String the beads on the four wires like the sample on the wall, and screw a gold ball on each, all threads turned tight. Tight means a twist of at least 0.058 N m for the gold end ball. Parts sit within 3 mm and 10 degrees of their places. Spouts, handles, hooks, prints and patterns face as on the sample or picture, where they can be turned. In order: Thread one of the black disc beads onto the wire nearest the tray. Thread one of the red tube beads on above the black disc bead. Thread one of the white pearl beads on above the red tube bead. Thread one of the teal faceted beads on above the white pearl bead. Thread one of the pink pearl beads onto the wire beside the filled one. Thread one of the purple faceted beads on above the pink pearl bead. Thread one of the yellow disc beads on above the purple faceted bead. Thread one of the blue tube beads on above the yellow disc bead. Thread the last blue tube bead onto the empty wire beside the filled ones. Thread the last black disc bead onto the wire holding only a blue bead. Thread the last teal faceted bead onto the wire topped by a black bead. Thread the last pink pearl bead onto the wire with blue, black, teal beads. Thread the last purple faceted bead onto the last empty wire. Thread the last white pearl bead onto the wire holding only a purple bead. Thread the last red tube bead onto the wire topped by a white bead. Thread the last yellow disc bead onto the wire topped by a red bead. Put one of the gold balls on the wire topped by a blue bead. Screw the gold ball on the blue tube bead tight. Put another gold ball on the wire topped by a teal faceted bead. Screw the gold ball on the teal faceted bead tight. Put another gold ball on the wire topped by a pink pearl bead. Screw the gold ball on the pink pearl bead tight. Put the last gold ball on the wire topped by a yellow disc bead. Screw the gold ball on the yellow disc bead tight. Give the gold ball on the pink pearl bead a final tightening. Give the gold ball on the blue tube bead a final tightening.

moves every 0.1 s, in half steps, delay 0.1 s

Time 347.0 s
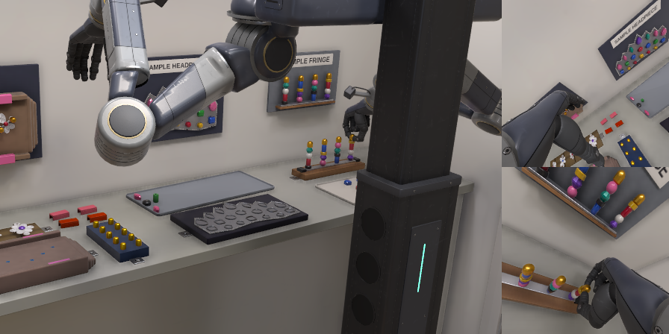C518 R584632726499600504470495595002t517534606i518559608m507543565r490540557l479541552e653588647 L431570593501600500556500417096t515512623i521394624m504394625r487393622l472396602e455576520

R500498497501606498500t501503499i501496499m500501499l500500499e415560541
R500498497501596498500t500501500i500499500m500500501r500500501l500500501
R500498497501572498500t500499500i500501500r500499501
R501498498501536498500t500497499i500503499m500499501l500500501
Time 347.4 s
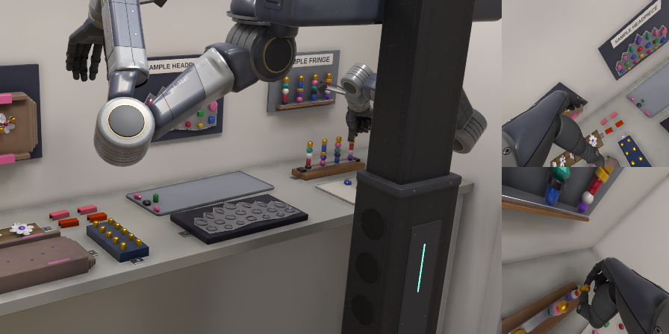C518 R584632726502600505541495591003t517533606i518560609m507544565r490541557l478541552e636601653 L431570593501600500556500417096t515512623i521394624m504394625r487393622l472396602e455576520

Rt500496499i500503499
Rt500494501i499506499m500500501r500500501l501499501
Rt500496500i499505500m500500505r500500502l501498503
R501500498500490500500t500498500m500500506r500501505l500499502
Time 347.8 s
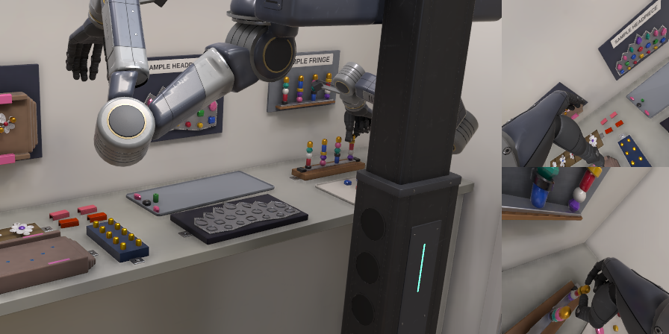C518 R584632726502600505549495587011t517528606i518564607m507543566r490540558l478540553e632602655 L431570593501600500556500417096t515512623i521394624m504394625r487393622l472396602e455576520

R500500500500462500500m500500506r500500504l500500502e535486480
R502498501500430500500t500501500m499500504r500499503l500500502
R503498500500404500500m499500503r500500502e580458455
R501498498500394500500r500500502l500500502
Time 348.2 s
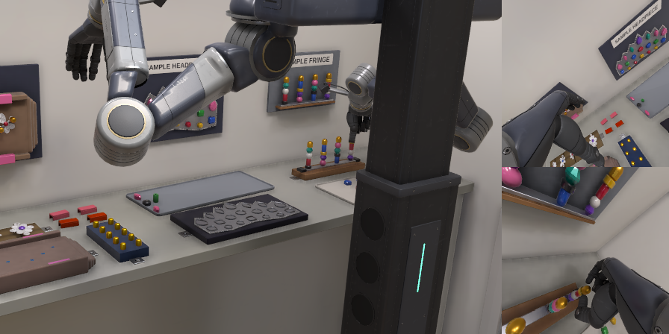C518 R584632726501600505513495599013t517527606i517567608m506543573r490540563l478540556e639600651 L431570593501600500556500417096t515512623i521394624m504394625r487393622l472396602e455576520

R501498498499402502500r500500502
R500498500500414503500r500500502l500500502
R500498503500420503500t500505500i500495500l501499502
R502498501500424503500
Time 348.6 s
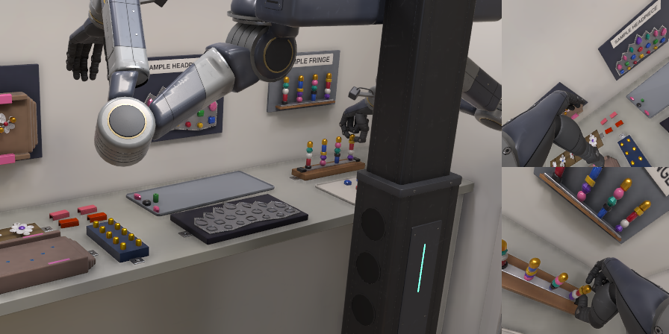C518 R584632726498600504445496583012t517528606i517567608m506543574r490540565l478539558e655585648 L431570593501600500556500417096t515512623i521394624m504394625r487393622l472396602e455576520

R502496501502428501500
R499496502502426501500i500495500
R497498500499416502500i501495500
R497498500499410502500t500501500i501495500
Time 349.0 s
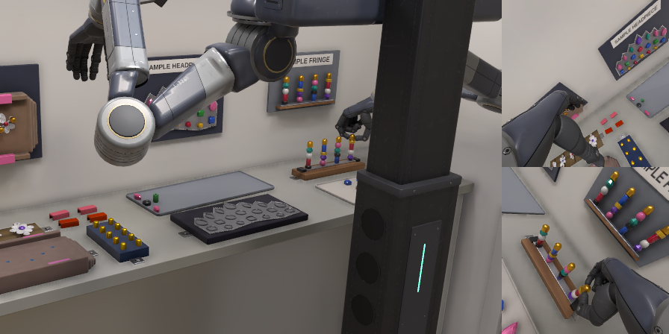C518 R584632726497600502408496540005t517532606i518561608m506543574r490540566l479539559e656577654 L431570593501600500556500417096t515512623i521394624m504394625r487393622l472396602e455576520

R497498497502412501500t500498500i500499499e457486569
R498498496502418501500t500501499i500497498m500501499r500501499l500501499
R500498497502462501500t501504498i501496497m501500497r500500497l500500497
R501498498500526500500i501495497l501500497
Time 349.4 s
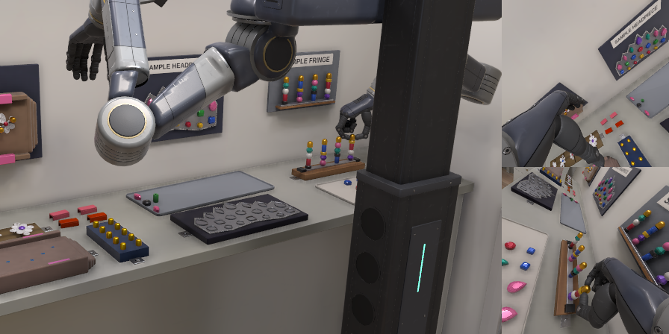C518 R583632727495600499402495480005t517532606i518560608m506543573r490540565l479539559e647575668 L431570593501600500556500417096t515512623i521394624m504394625r487393622l472396602e455576520

R504498498500568500500t500506497i501494497m500500497r500500497l501500497e541510443
R505498497500584500500t500506498m500500497r500500497l501501498
R504498498501588498500m500500497l500500498
R503498497501584498500i501493497m500500497r500500497l500500498
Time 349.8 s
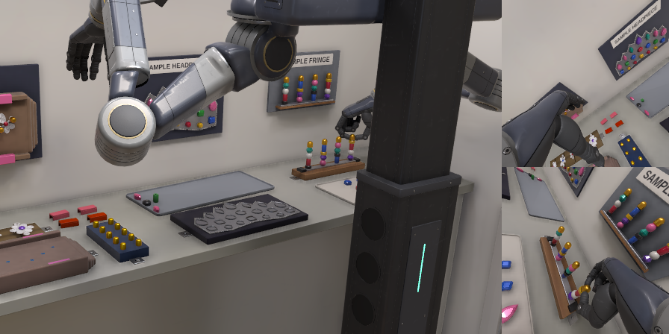C518 R584632727496600501405496530003t517533606i518559608m506543569r491540562l479540555e653577659 L431570593500600500556500417096t515512623i521394624m504394625r487393622l472396602e455576520

R501498496502578501500m500500497l500500498e515516458
R501498496502576501500m500500497r500500497l500501498e500534463
R501498496500578500500
R501498496500578500500m500501498r499501498l500501498
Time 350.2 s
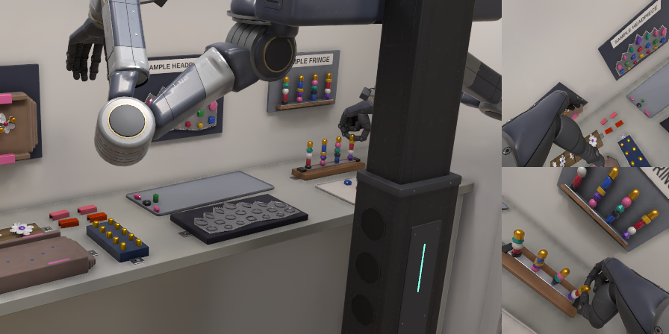C518 R584632726497600503439496579003t517534606i518559608m507543565r491540559l479540553e657580649 L431570593501600500556500417096t515512623i521394624m504394625r487393622l472396602e455576520

R501498496503582500500
R500498497501596498500
R503498497501608498500t501503498i501495497m500501499l500501500e412570536
R501498496501600498500t500501499i500498499m500499500l500500501
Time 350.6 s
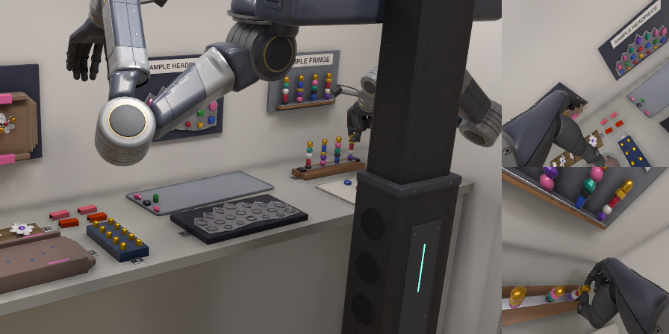C518 R584632726500600505503495600003t517534606i518559608m507544564r490541557l479541551e647595647 L431570593500600500556500417096t515512623i521394624m504394625r487393622l472396602e455576520

R501498496500580497500t500499500i500501500
R503498497500546497500t500498500i500502500m500499501l500499500
R503500497500516497500t500496501i500503500
Rt500495500i500504499
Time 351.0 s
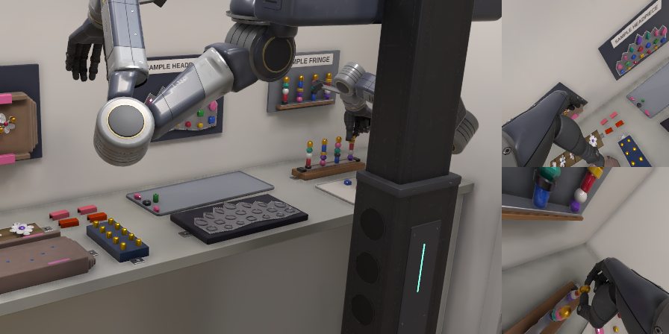C518 R584632726502600505549494587005t517532606i518561608m507544564r490541557l478541552e633602655 L431570593501600500556499417096t515512623i521394624m504394625r487393622l472396602e455576520

Rt500495500i499505499m500500504r500500502l501499503
R501500498500498500500t500498500m500500506r500499506e505494504
R502500501500474500500m500500506e526490488
R502498501500442500500m500500506r500500503l500500505
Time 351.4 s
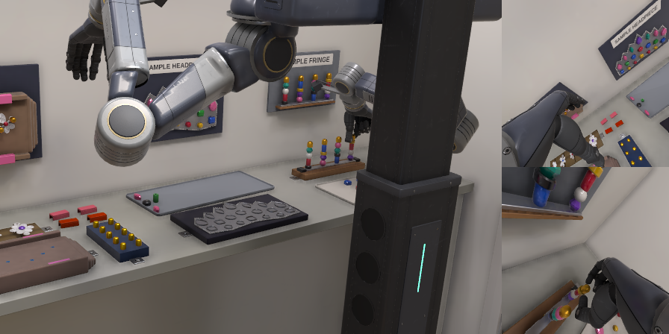C518 R584632726503600505546494588013t517527607i517566607m507543569r490540561l479539554e633602656 L431570593501600500556500417096t515512623i521394624m504394625r487393622l472396602e455576520

R502498501500414500500r500500502e573468454
R500500500499394502500m500500503r500500502
R501500498499398502500r500500502
R502498501500410503500r500500502l501500501e564422499
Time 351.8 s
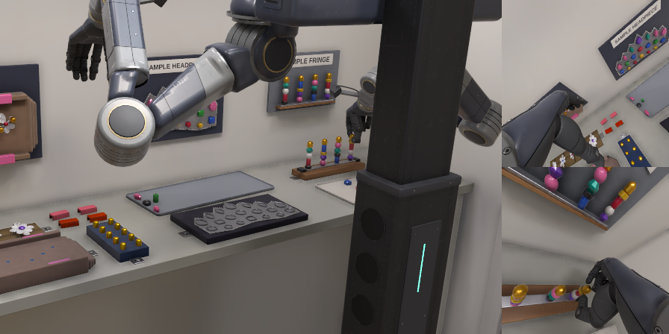C518 R584632726500600505480496598012t517527607i517567607m507543574r490540564l478539559e647595648 L431570593501600500556500417096t515512623i521394624m504394625r487393622l472396602e455576520

R499498502500418503500t501504499i501497500
R502498501500424503500t501505499i501495500
R502496501502426501500t501505500
R500496500502426501500i500495500
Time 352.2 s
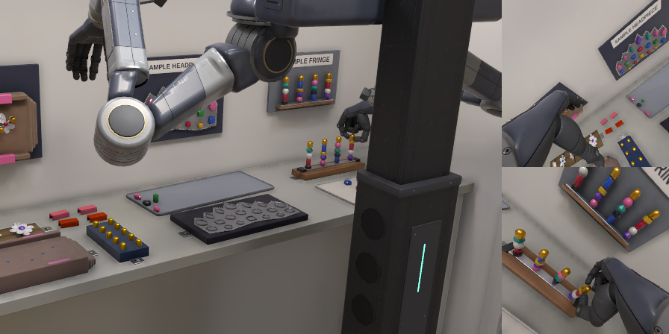C518 R584632726497600503428496569007t517531606i518563608m507543574r490540566l479539559e657579650 L431570593501600500556500417096t515512623i521394624m504394625r487393622l472396602e455576520

R498498499499420502500i500495500
R497498500499412502500t500501500i499500500
R496498499502410501500t500498499i501498499
R497498497502416501500t500501498i501497498m500500498r500501498l500500498e452488569
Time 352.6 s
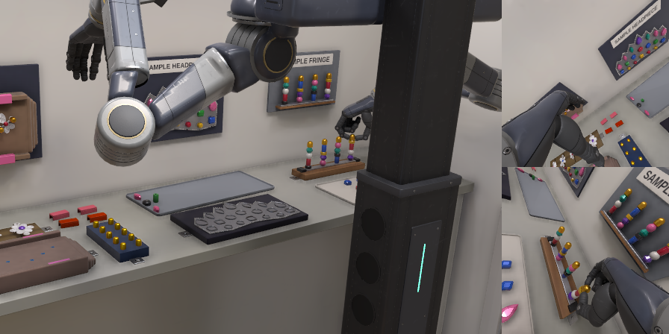C518 R583632727496600500401496513005t518532607i518561608m507543574r490540566l479539559e653577659 L431570593501600500556500417096t515512623i521394624m504394625r487393622l472396602e455576520

R500498497500440500500t500504497i501494497m500500497r500500497
R501498498500500500500m500500497l501500497
R503498497500554500500t500506498i501494498m500500497r500500497e535506456
R504498498500580500500m500500497r500500497l501501498
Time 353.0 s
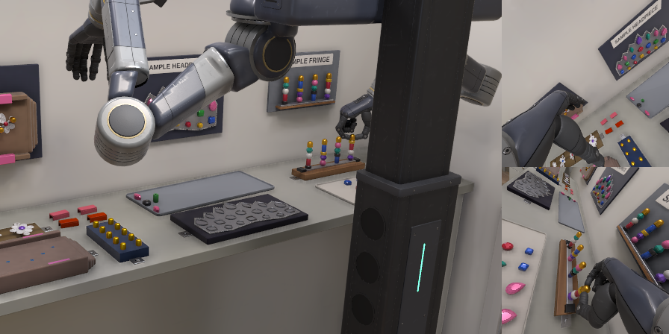C518 R583632727495600499400495492003t518533606i518559607m507543571r490540563l479539557e647576667 L431570593501600500556499417096t515512623i521394624m504394625r487393622l472396602e455576520

R504498498501588498500m500500497l500500498
R504498498501586498500i501494497m500500497r500500497l500500498
R503498497502578501500m500500497l500500498e520510454
R503500497502574501500e505524463
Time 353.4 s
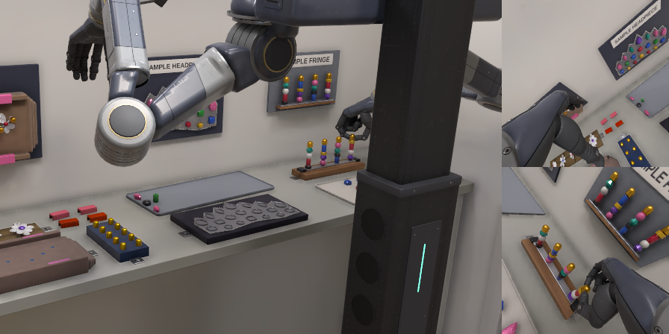C518 R584632727497600502415496553003t517533606i519559608m507543567r490540560l479540554e656576654 L431570593501600500556500417096t515512623i521394624m504394625r487393622l472396602e455576520

R501500496500574500500m500500497r500501498l500501498
R501498496500576500500
R500498497500578500500
R500498497501586498500m500501498r500501499l500501498
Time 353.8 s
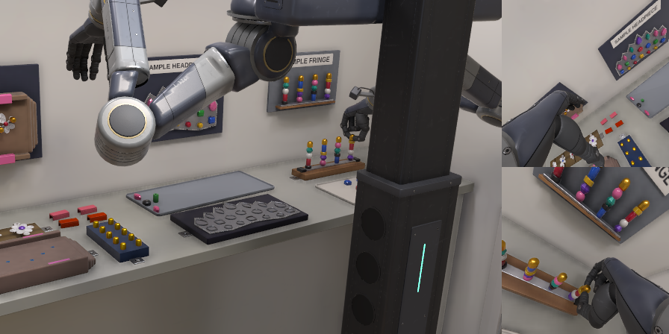C518 R584632726498600504457495590003t517533606i519559608m507544564r490541558l478541552e656583648 L431570593501600500556500417096t515512623i521394624m504394625r487393622l472396602e455576520

R501498496501600498500
R501500496501604498500t501503499i501496499m500501500l500500499
R501500496501594498500t500501500i500499500m500499501r500499500l500499501e420540551
R501500496498568499500t500499500i500501500r500499501
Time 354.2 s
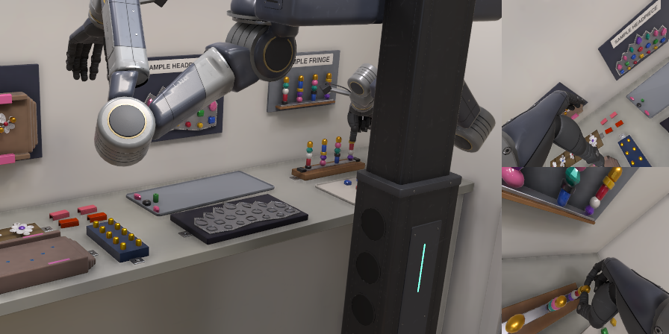C518 R584632726501600505529494596004t517533606i519559608m507545563r490541557l478541551e640599650 L431570593501600500556500417096t515512623i521394624m504394625r487393622l472396602e455576520

R501500498498532499500t500497501i499503500
Rt500496500i500504499
R503500497t500495499i499505499m500500502r500500502l501500502
Rt500496499m500500506r500499503l501499504
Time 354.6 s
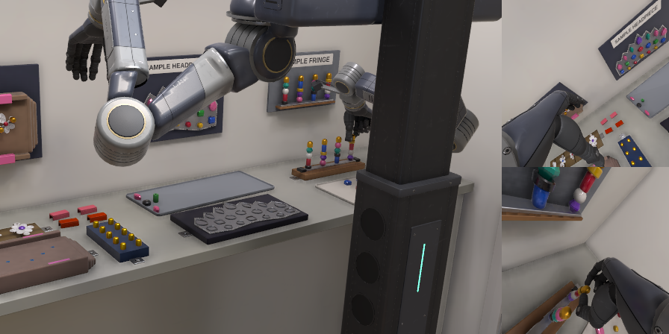C518 R584632726503600505549494587008t517530607i518563608m507543564r490540558l478540552e633602656 L431570593501600500556500417096t515512623i521394624m504394625r487393622l472396602e455576520

R501500498498488499500t500499500r500500505l500499503
R502500501500458500500m500500506r500500504l501498503
R502500501500428500500m500500505l501499503e562476458
R501498498499404502500r500500502
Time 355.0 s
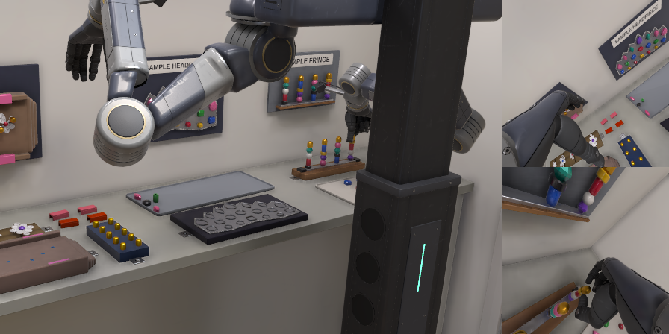C518 R584632726502600505529495596012t517528607i517566607m507543571r491540563l479539556e636601653 L431570593501600500556499417096t515512623i521394624m504394625r487393622l472396602e455576520

R501498498499394502500r500500502e584434466
R500500500500402503500l500500501
R502500501500414503500m500500501r499500502l500500501
R502498501500420503500t500505500i500496501l500501502
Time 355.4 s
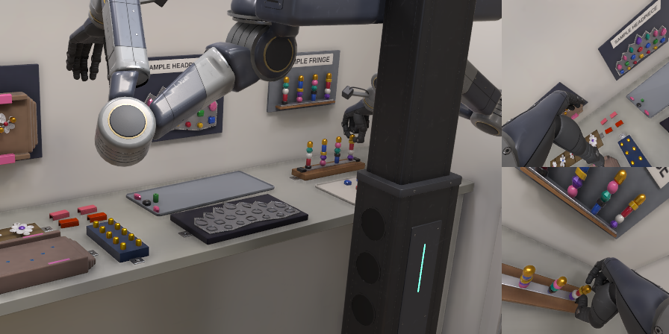C518 R584632726499600504457496590012t517528607i517566607m507543573r491540565l479538558e653588647 L431570593501600500556500417096t515512623i521394624m504394625r487393622l472396602e455576520

R502496501502424501500
R500496500502428501500i500495500
R500498500499426502500i501495500
R499498502499416502500t500501500i501495500
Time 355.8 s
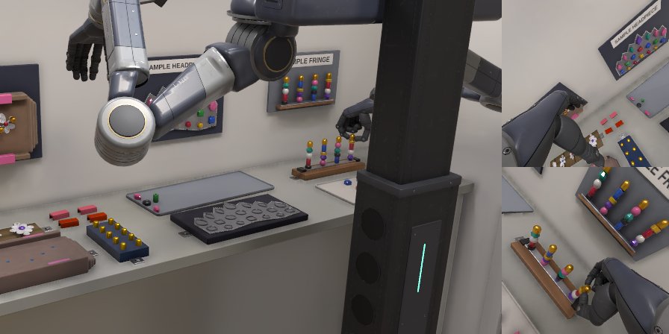C518 R584632726497600502415496552005t517532607i518562608m507543574r490540566l479539560e657576652 L431570593501600500556500417096t515512623i521394624m504394625r487393622l472396602e455576520

R497498500500408503500t500498499i500499499
R497498497502412501500t500500498i500497497m500500499r500500499l500500498
R498498496502422501500t501503497i501496497m500500497r500500497e456480568
R500496497502470501500t501504498i501495497l501500497
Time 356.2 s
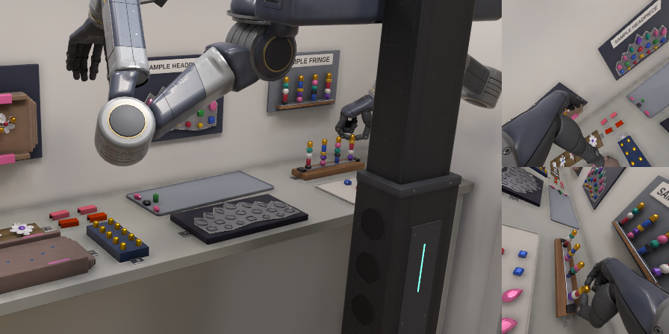C518 R583632726495600499401495489005t517531606i518560607m507543574r490540566l479539559e649576665 L431570593501600500556500417096t515512623i521394624m504394625r487393622l472396602e455576520

R501496498500532500500t501506498i501494498m500500497r500500497
R504498495500570500500t500505498m500500497r500500497l501501497
R505498497501584498500i501494498m500500497e543510434
R504498498501588498500t500505498m500500497r500500497l500500498
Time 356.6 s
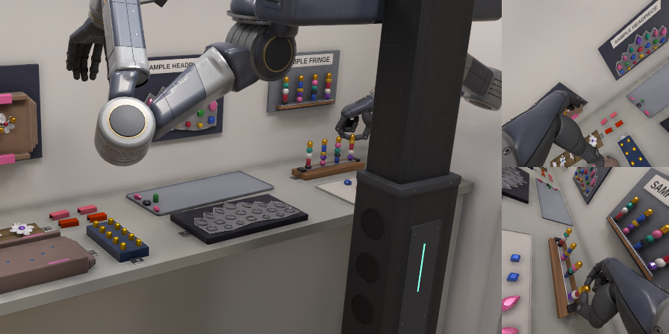C518 R583632727495600500401495516003t518533606i518559608m507543570r490540562l479540556e651577662 L431570593501600500556500417096t515512623i521394624m504394625r487393622l472396602e455576520

R503498497500582500500i501493497m500500497r500501497l500500498
R501498496500576500500e512514461
R501498496500574500500m500500497r500501497l500501498
R501500496502574501500e488544474
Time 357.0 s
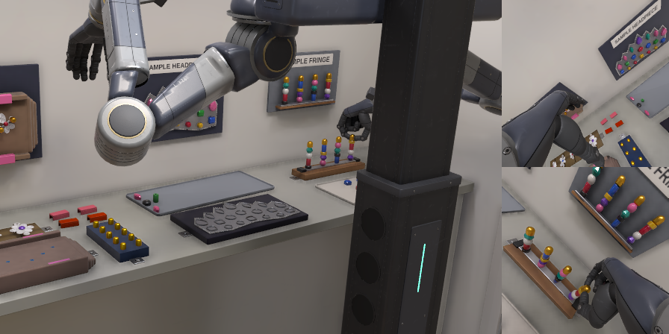C518 R584632726497600502428496570003t517533606i518559608m507543566r490541559l479540554e657578651 L431570593501600500556500417096t515512623i521394624m504394625r487393622l472396602e455576520

R501500496503576500500
R501498496501580498500m500501498r500501498l500501498
R500498497500594497500
R500498497501606498500t501503498i501495497r500501499e416568534
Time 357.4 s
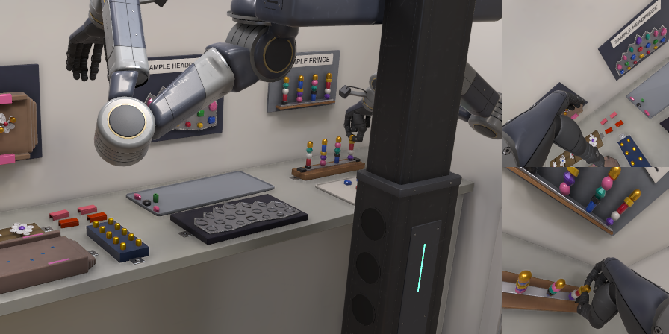C518 R584632726499600504480496598003t517534606i518559608m507544564r490541557l478541552e652590647 L431570593501600500556500417096t515512623i521394624m504394625r487393622l472396602e455576520

R501498496501600498500t500501499i500498499m500500501r500500501l500500501
R501498496501584498500t500499500i500501500m500499501r500499501
R501498496500550497500t500498500i500502500
R503498497500518497500t500496500i500503500l500499501
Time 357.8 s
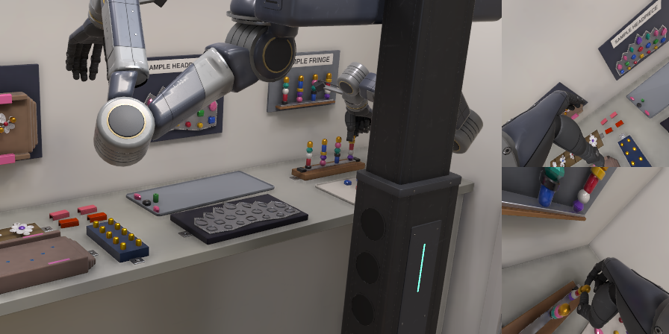C518 R584632726502600505546495588004t517533606i518561608m507544564r490541557l478542552e635601654 L431570593501600500556500417096t515512623i521394624m504394625r487393622l472396602e455576520

Rt500495500i500503500
Ri499505499m500500504r500500502l500500501
R501500498500498500500m500500506r500499506l501500502
R500500500500478500500m500500506l501498504e522490490
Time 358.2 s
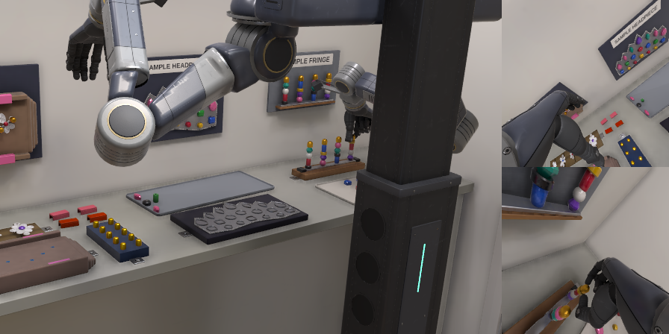C518 R584632725503600504549495587011t517528606i518565608m507543566r490541558l478541553e632602656 L431570593501600500556500417096t515512623i521394624m504394625r487393622l472396602e455576520

R499500502500450500500m499500506r500500503
R502500501500426500500r500500502l500499502e562474461
R503500500500412500500m500500503r500500502l500500502
R503498500502406501500e576440470
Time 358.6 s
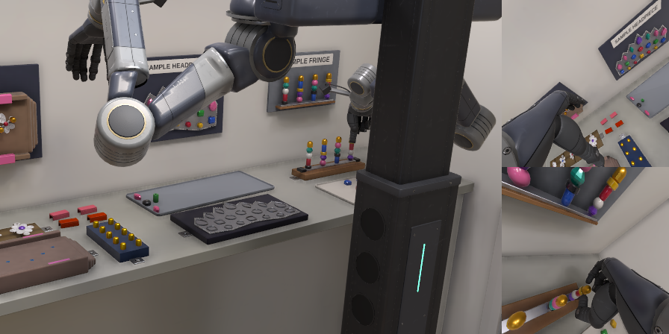C518 R584632726501600505509495600012t517528606i517567608m506543573r490540563l478539556e641598651 L431570593501600500556500417096t515512623i521394624m504394625r487393622l472396602e455576520

R500498500500404503500r500500502
R500498500499412502500r500500502l501500502
R502498501500422503500
R502498501500426503500t501504500i501496500
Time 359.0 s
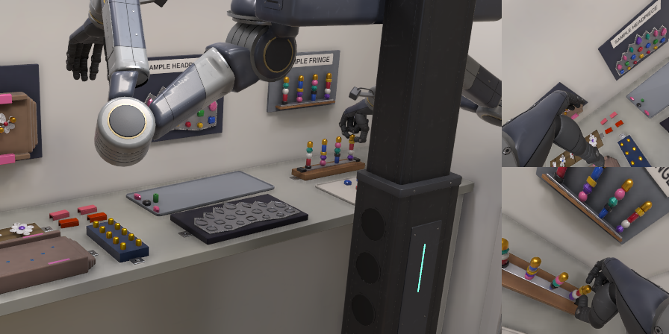C518 R584632726498600504444496582012t517528606i517567608m507543574r490540566l479539559e656583648 L431570593501600500556500417096t515512623i521394624m504394625r487393622l472396602e455576520

R502496501502428501500t501505500i501495500
R499496502502428501500
R497498500499422502500i500495500
R497498497499412502500i500495500
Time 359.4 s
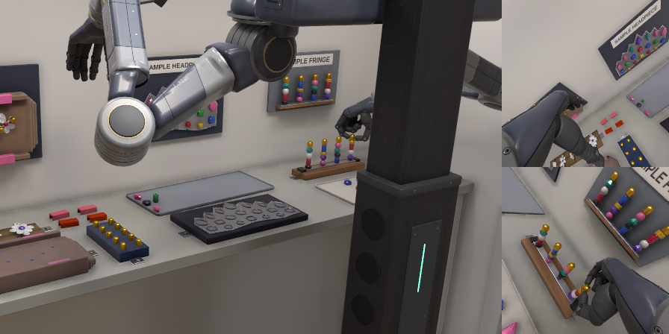C518 R584632727496600502409496540006t518532606i518562608m507543574r490540566l479539559e657576654 L431570593501600500556500417096t515512623i521394624m504394625r487393622l472396602e455576520

R497498497502410501500t499499500
R497498497502422501500i500499499e454486566
R500498497500452500500t500502498i501498498m500501499r500501498l500500499
R501498498500508500500t501505497i501496497m500500497r500500497l500500497
